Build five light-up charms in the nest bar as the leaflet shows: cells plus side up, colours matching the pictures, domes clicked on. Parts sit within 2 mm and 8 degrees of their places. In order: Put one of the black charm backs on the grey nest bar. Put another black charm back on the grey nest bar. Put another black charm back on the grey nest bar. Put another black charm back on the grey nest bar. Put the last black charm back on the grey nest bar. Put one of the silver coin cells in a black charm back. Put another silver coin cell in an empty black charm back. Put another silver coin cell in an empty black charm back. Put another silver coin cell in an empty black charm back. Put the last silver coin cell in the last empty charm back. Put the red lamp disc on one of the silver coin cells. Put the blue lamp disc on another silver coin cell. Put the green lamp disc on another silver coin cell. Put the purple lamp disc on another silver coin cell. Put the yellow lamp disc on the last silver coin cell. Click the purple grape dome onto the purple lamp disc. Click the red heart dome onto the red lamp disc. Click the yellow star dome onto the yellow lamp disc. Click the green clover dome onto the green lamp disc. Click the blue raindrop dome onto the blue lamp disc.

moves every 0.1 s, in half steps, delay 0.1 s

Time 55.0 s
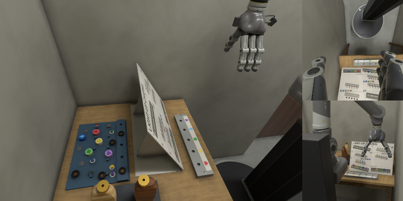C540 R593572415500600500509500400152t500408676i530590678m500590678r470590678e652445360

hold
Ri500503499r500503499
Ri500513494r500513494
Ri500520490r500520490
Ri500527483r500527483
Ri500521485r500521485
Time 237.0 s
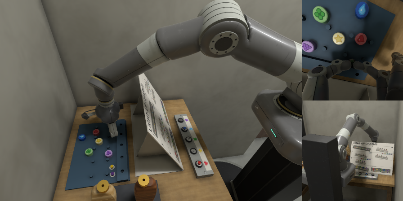C540 R457649376497600507457492590005t500484658i530613666m500512660r470613666e540527349

R500480500i500492505r500492505
R500488500i500494504r500492505
Ri500493504r500492504
Ri500496502
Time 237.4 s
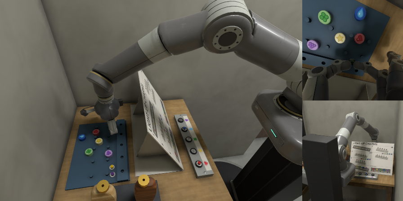C540 R457645376497600507457492590005t500484658i530603673m500512660r470602673e541525349

hold
R500498502i500498501r500495502
R500486500
R502470500
R506450499
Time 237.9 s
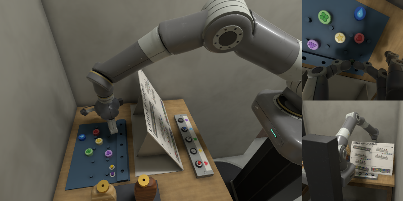C540 R457644376497600507457492590005t500484658i530600675m500512660r470596676e541524349

R510434498
R515418494
R522406490
R526402487
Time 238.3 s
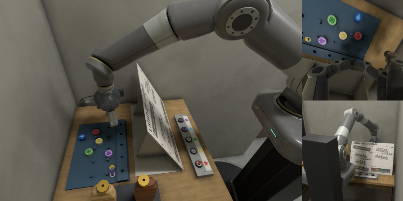C540 R459630375496600507457492590005t500484658i530599675m500512660r470595676e546514348

R530400488
R534402489500506498500
R538404488500512498500
R544406487500520498500
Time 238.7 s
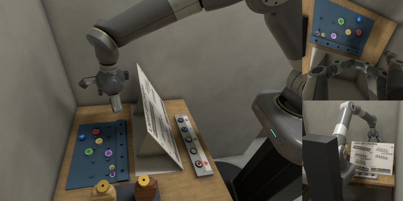C540 R466608372496600507459492591005t500484658i530599675m500512660r470595676e557500346

R550410487499526496500
R559416489499530496500
R566426492499532496500
R575446494498532499500
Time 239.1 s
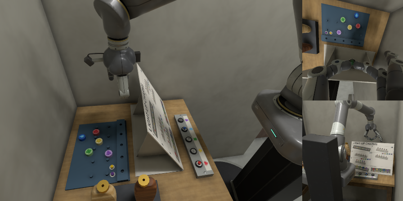C540 R477588370497600507476493597005t500484658i530599675m500512660r470595676e570488343

R581470496498530499500
R588502498499530496500
R591528500499534496500
R589548500500536498500
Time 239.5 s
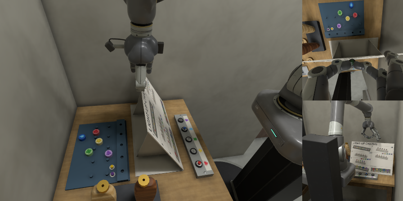C540 R495581369499600506500494600005t500484658i530599675m500512660r470595676e586478343

R582560500500536498500
R576568499498536499500
R572572498498536500500
R571574496500534500500
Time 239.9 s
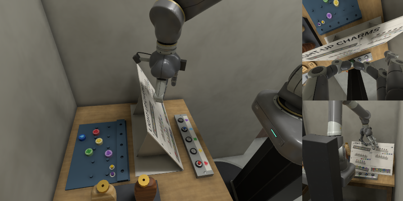C540 R516596368501600504531496595005t500484658i530599675m500512660r470595676e596473344

R569576497500534500500
R565578494498534500500
R565580494498532500500
R564580492500530500500
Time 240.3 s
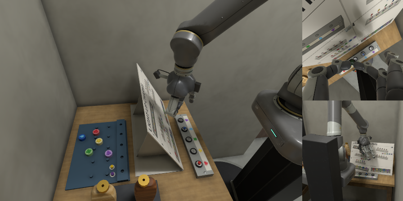C540 R529611367502600503553497585005t500484658i530599675m500512660r470595676e596474343

R560580491500530500500
R552572493498526500500
R544560495499520502500
R532546496500514502500t500504497i500499500m500495498
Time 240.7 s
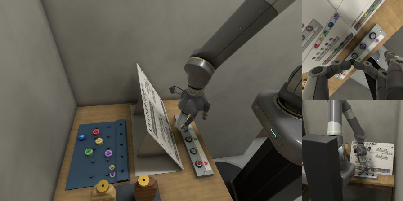C540 R542629365502600502570497571005t500484658i530599675m500512660r470595676e589477341

R519536495500508500500
R509530496500504500500i500498500
R504524499i500497501
R502514501
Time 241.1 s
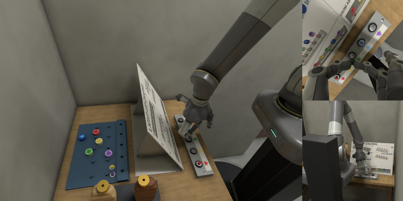C540 R547639364502600502576497565005t500484658i530597675m500512661r470595676e582481340

R500504500
hold
hold
R500508500
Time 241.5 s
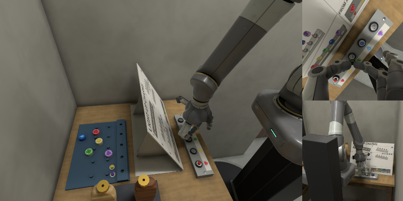C540 R547640364502600502576498565005t500484658i530595676m500512661r470595676e581481341

R500516500
R498522500
R498524500
R502524500
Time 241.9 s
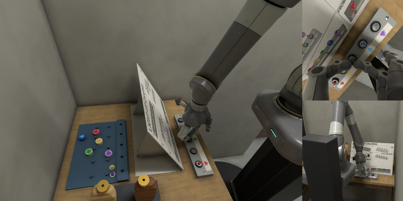C540 R547645364502600502576497565005t500484658i530595676m500512661r470595676e576484342

R500518500
R500514500
R500510500t500503499m500496498
Rt500501499m500498499
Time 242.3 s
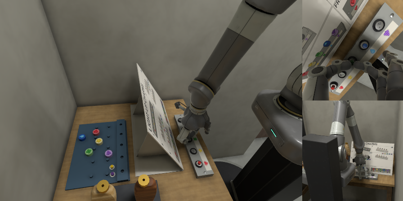C540 R547648364502600502576497565005t500484658i530595676m500512660r470595676e573486343

Rt500499500m500501501
Rt500498500m500503501
Rt500496500m500504501
Rt500497500i500504498m500505500r500504498
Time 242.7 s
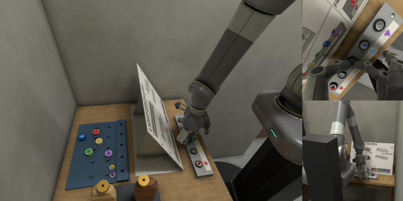C540 R547648364502600502576498565007t500483658i530595676m500514661r470595676e573486344

Rt500499500i500515492m500503499r500515492
Ri500517491r500520489
Ri500516490r500519488
Ri500515489r500514489
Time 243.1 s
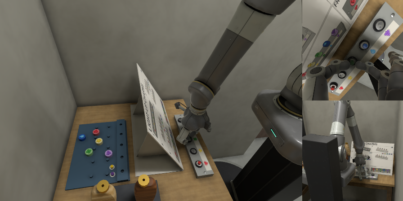C540 R547648364502600502576498565013t500481658i530610668m500517660r470612667e573486344

Ri500512491r500510492
hold
Ri500503497
R500498500r500501499
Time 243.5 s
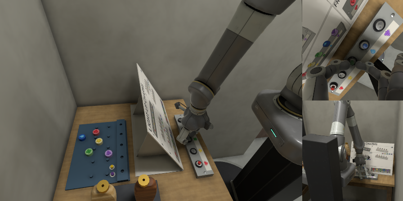C540 R547648364502600502576498565013t500481658i530623658m500517660r470624658e573486344

R500490502i500503497
R502478501i500503497
R508466506500498498500
R513456511500496498500
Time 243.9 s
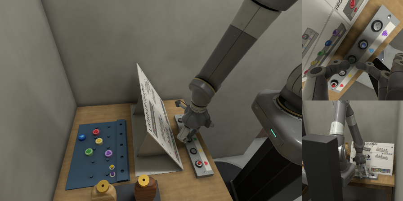C540 R548645364502600502575498566013t500481658i530621660m500517660r470625657e575484343

R509440510499494496500
R501424506499492496500i500503497
R485412498499492494500
R471406491500490492500
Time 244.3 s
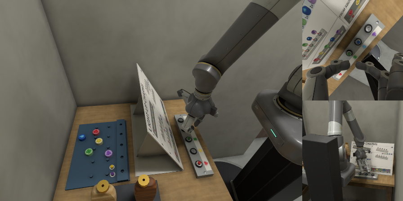C540 R549630366503600501572497569013t500481658i530620661m500517660r470625657e589477342

R457408486500488492500i500503497
R446412481500488492500
R436418477500488492500i500503497
R429424472500488492500i500503497
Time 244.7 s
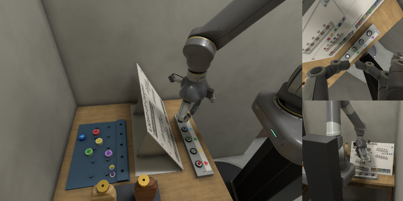C540 R539609363508600501566494575013t500481658i530618663m500517660r470625657e601472343

R426432469500488492500i500503497
R422436468499488494500
R417442467499486494500i500505496
R415448466500488492500i500506495
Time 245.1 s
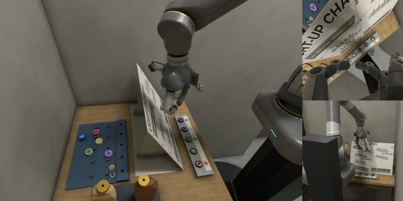C540 R523594356513599501558491581013t500481658i530615665m500517660r470625657e598473340

R410454463500488492500i500505496
R408460461499488494500i500505496
R406470462499488494500i500505496
R402478463499488496500i500505496
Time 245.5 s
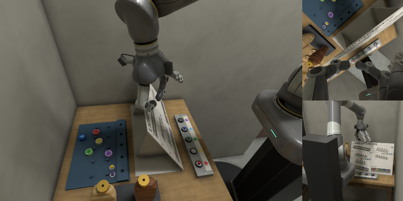C540 R503583349518598503550488586013t500481658i530621661m500517660r470625657e584481334

R401492459499490496500
R403506458499490496500
R405526458i500502498
R412544460
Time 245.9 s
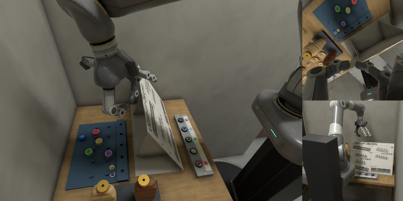C540 R482582340522597505543486589013t500481658i530623659m500517660r470625657e566495330

R427562463
R440580466
R457592470
R471600474
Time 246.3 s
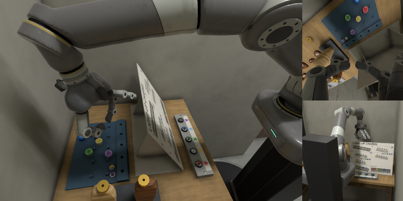C540 R467597333522597505542485589013t500481658i530623659m500517660r470625657e550514329

R486604477
R497606478
R503606481
R511602485
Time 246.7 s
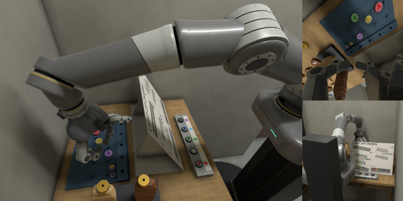C540 R464619328522597505542486589013t500481658i530623659m500517660r470625657e545526326

R515592488
R516576490
R513556493
R509544496500500500500
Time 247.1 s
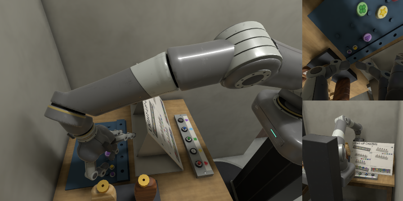C540 R467638325522597505542486589013t500481658i530623659m500517660r470625657e544532323

R504534499
R500526500
R500514500
hold
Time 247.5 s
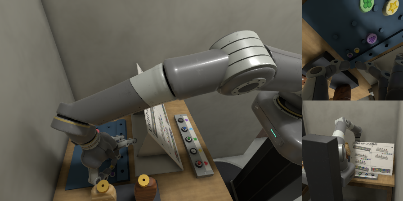C540 R468645325522597505542486589013t500481658i530623659m500517660r470625657e542536322

hold
hold
hold
R500506500
R500514500
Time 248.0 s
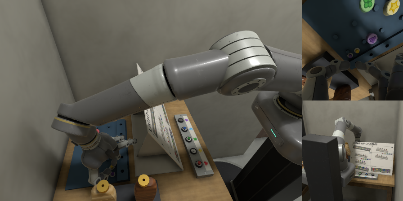C540 R468645325522597505542486589013t500481658i530623659m500517660r470625657e543536322

R500520500500502500500
R500522500500504500500
R500524500
R500522500
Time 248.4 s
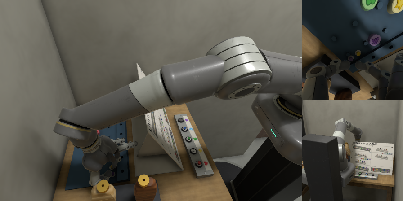C540 R468650325522597504544486589013t500481658i530623659m500517660r470625657e542539322

R500516500
R500510500
hold
hold
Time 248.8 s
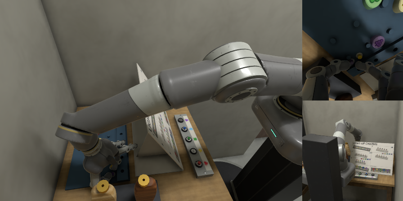C540 R468653325522597504544486589013t500481658i530623659m500517660r470625657e541541323

Rt500504500i500502498m500496500
Rt500505500m500495500
Rm500495500
Rt500504500m500495500
Rt500499500m500499500
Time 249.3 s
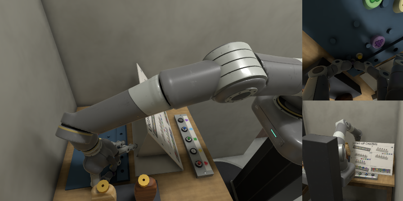C540 R468653325522597504544486589005t500485658i530622659m500513661r470625657e541541323

Rt500501498i500501499m500496497r500498502
Rt500502498i500497503m500494496r500493506
Rt500503498i500493506r500493506
Ri500491507m500494497r500492506
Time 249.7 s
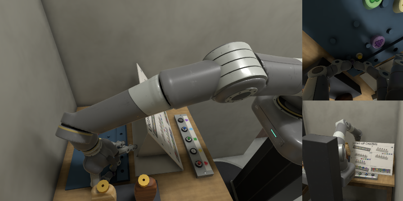C540 R468653325522597504544486589005t500485658i530620661m500512660r470621660e541541323

R500492502t500504498i500491506r500492506
R500482502i500494505r500492506
R500474500i500494504r500492505
R500470498i500492505r500492505
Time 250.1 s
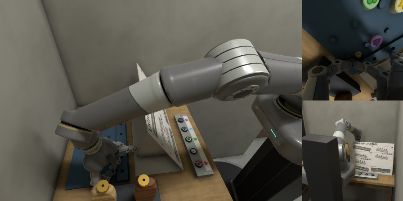C540 R468650325522597504544486589005t500485658i530610669m500512660r470611668e541540323

R500472500i500494504r500492505
R500480500i500496502r500492505
R500488500
hold
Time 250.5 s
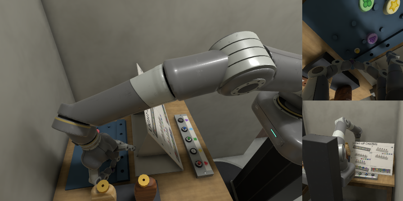C540 R468645325522597504544486589005t500485658i530603673m500512660r470601674e542536322

Ri500497501
hold
R500498500i500496502r500499500
R499486502i500496502
R497468503
R496450507i500497501r500497501
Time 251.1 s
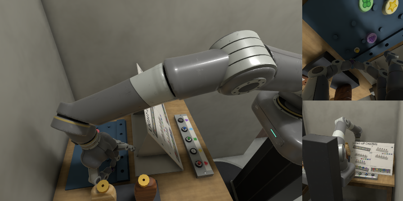C540 R468643325522597504544486589005t500485658i530597676m500512660r470598675e543534323

R492434510498498500500
R488418517
R487408524
R487402530498498500500
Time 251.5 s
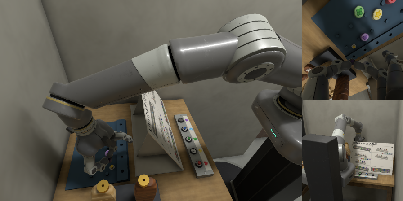C540 R466629327521598504543487589005t500485658i530595676m500512660r470596676e544529325

R490400533
R497402536498498499500
R504404540
R515408544500498500500
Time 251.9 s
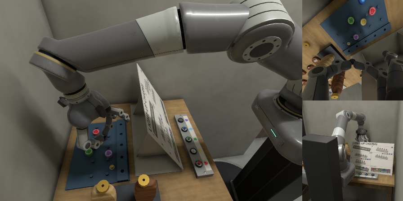C540 R464607334520598503542489590005t500485658i530595676m500512660r470596676e547520330

R528412545500498500500
R547420546498498499500
R559430547498498499500
R574448549500498498500
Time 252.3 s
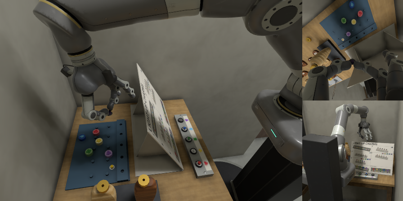C540 R472585346520598501541491591005t500485658i530595676m500512660r470596676e558502335

R585466551500498498500
R589486552500496498500
R588504554500496498500
R585524557500498500500
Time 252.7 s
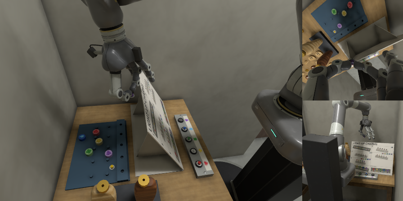C540 R488579355519598501539492592005t500485658i530595676m500512660r470596676e570490338

R582538556498498500500
R576548555
R569556555500498498500
R565564552500498498500
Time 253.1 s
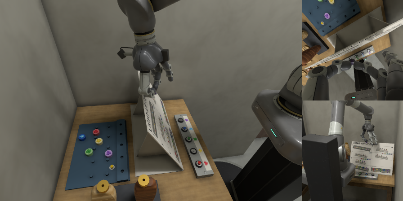C540 R506587368518598499538493592005t500485658i530595676m500512660r470596676e581481342

R562568548500498500500
R559572547500498500500
R559574545498498500500
R554576542
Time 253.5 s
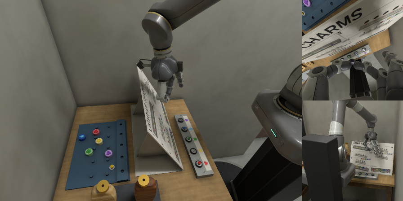C540 R521602379519598499536494593005t500485658i530595676m500512660r470596676e582480346

R553578540500498502500e477512508
R553580538500498502500
R550580535
R545572530498500500500
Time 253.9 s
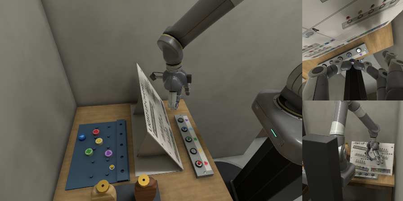C540 R534623389519598498535495594004t500485658i530595676m500512660r470596676e575484350

R537562526
R527548518500498502500
R517536510
R509530504
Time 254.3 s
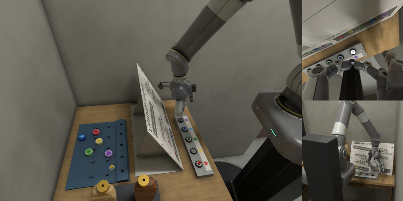C540 R541635393519598497534496594004t500485658i530595676m500512660r470596676e570487354

R504526501
R500514500
hold
hold
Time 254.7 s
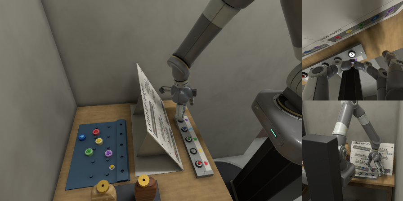C540 R542640394518598497534496594004t500485658i530595676m500512660r470596676e567490355

R500506500
R498516500
R498524500
R498526500
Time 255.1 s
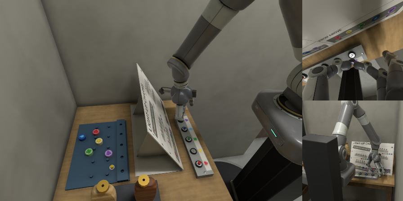C540 R542642394518598497534496594004t500485658i530595676m500512660r470596676e565491355

R500522500
R500518500
R500514500
R500510500t500503498m500496498r500499500
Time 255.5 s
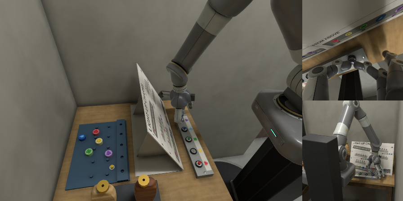C540 R542647394518598497534496594004t500485658i530595676m500512660r470596676e562494357

Rt500501499m500498499
Rt500499500m500501500r500501500
Rt500497500m500502500r500501500
Rt500496500m500504500
Rt500497500i500510495r500509495
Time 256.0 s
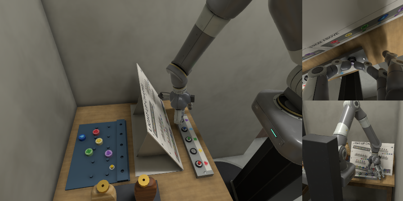C540 R542648394518598497534496594007t500483658i530595676m500514660r470596676e561495357

Ri500517491r500517490
R500500500i500517490r500517490
Ri500516489r500515490
Ri500514490r500512491
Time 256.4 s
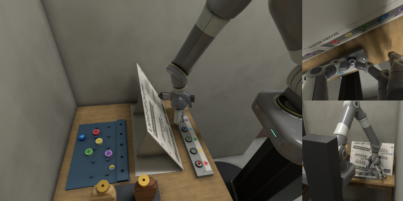C540 R542648394518598498534496594012t500481658i530609669m500516660r470610668e561495357

Ri500510492r500510492
Ri500506495
hold
R500498500
